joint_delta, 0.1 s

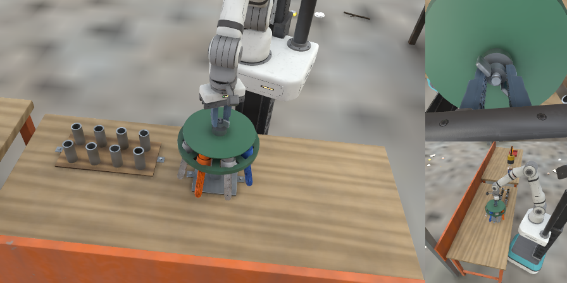R joints -9 19 117 0 43 -35, 503 72 250, 0 0 -100, 69 -72 0, 23. Torso joints 523. Base. Camera 1255 348 992, -65 -25 -72, -41 91 4

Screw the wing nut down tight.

R500499500501500789490 B500500500
